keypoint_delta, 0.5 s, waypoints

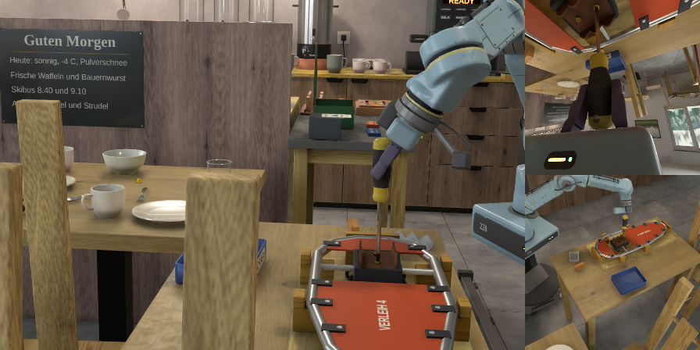R 179 232 1118, -47 86 21, -35 3 -94, 31. Base. Camera 445, 0 21 98, 100 -2 0

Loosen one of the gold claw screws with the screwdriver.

R510507521474502431510500487 B500500500
